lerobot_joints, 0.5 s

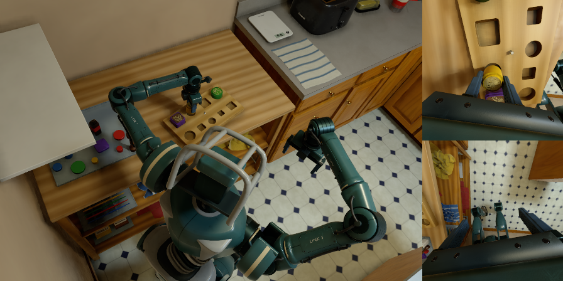R joints 149 29 -121 100 -41 87 -125, 386 -123 291, 1 0 -100, 0 -100 0, 110. L joints 95 77 -91 103 92 -92 1, 418 411 78, 1 0 -100, -43 -90 0, 41. Torso joints 329. Base. Camera -302 -172 1299, 45 28 -85, 65 -75 10
{"right_j1.pos": 149.0, "right_j2.pos": 28.6, "right_j3.pos": -121.3, "right_j4.pos": 100.0, "right_j5.pos": -41.3, "right_j6.pos": 87.1, "right_j7.pos": -124.6, "right_grip.pos": 100, "left_j1.pos": 94.5, "left_j2.pos": 77.2, "left_j3.pos": -91.4, "left_j4.pos": 103.5, "left_j5.pos": 91.7, "left_j6.pos": -92.1, "left_j7.pos": 0.6, "left_grip.pos": 38, "t1.pos": 329.2, "forward.pos": 0.0, "left.pos": 0.0, "turn_left.pos": 0.0}

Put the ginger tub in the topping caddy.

{"right_j1.pos": 149.0, "right_j2.pos": 28.6, "right_j3.pos": -121.3, "right_j4.pos": 100.0, "right_j5.pos": -41.3, "right_j6.pos": 87.1, "right_j7.pos": -124.6, "right_grip.pos": 100, "left_j1.pos": 91.2, "left_j2.pos": 77.4, "left_j3.pos": -92.6, "left_j4.pos": 103.7, "left_j5.pos": 89.9, "left_j6.pos": -87.7, "left_j7.pos": 0.6, "left_grip.pos": 28, "t1.pos": 329.3, "forward.pos": -0.1, "left.pos": -0.2, "turn_left.pos": 0.0}
